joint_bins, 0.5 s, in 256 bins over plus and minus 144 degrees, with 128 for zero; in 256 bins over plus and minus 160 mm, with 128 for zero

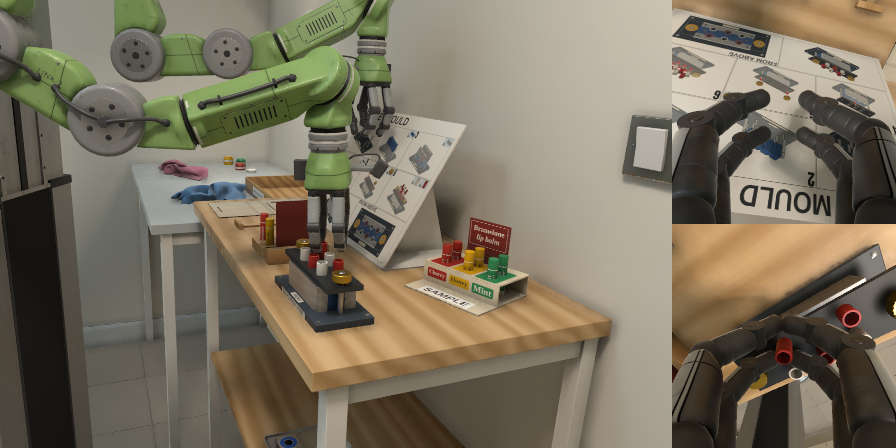R joints -17 -9 54 63 131 133 -122, 498 -69 84, 5 2 -100, 0 -100 -2, 0, tips 18 -8 144, 18 6 143, -18 12 146, -18 -13 146. L joints 11 -3 84 37 105 165 44, 524 281 234, 0 0 -100, -65 76 0, 23, tips 18 19 147, 18 -20 146, -18 -19 146, -18 19 146. Torso joints 825. Base. Camera 601 -901 346, -11 96 -26, 99 12 4

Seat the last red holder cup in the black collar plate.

128 126 128 132 130 126 129 0 128 120 131 128 139 134 128 140 134 128 116 134 128 128 128 128 128 128 128 46 128 128 128 128 128 128 128 128 128 128 128 128 128 128 128 128
